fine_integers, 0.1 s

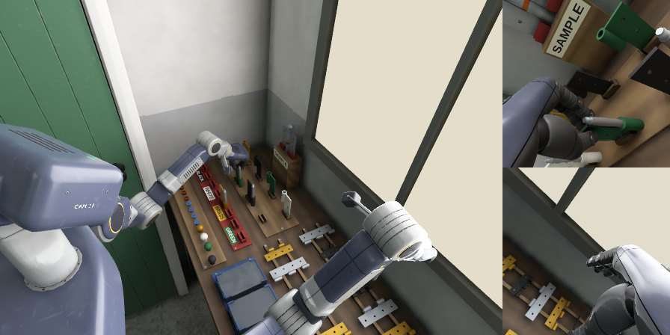R 582 -198 1170, 0 0 -100, 100 0 0, 96, tips 15 -12 123, 21 106 124, 4 106 125, -13 107 122, -28 104 102. L 596 465 948, 9 34 -94, -99 16 -4, 0, tips 15 -39 124, 24 -53 126, 5 -53 125, -10 -40 59, -21 -40 54. Base. Camera 134 -327 1749, 42 63 -66, 83 -55 0
58163,-19819,117019,22212,22210,-51,9600,1496,-1204,12306,2111,10564,12424,395,10632,12533,-1254,10667,12163,-2815,10435,10223,59617,46519,94826,-18466,21509,2863,0,1472,-3944,12410,2377,-5303,12572,543,-5331,12472,-958,-4010,5919,-2116,-4001,5388,0,0,0

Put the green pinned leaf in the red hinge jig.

58176,-19811,117013,22210,22209,-27,9600,1492,-1200,12307,2112,10562,12425,393,10631,12533,-1256,10666,12164,-2816,10434,10224,59584,46553,95861,-18460,21508,2871,0,1705,-5921,11597,2088,-4202,12094,530,-4517,12028,-962,-4064,5747,-2113,-4095,5224,0,-2,0
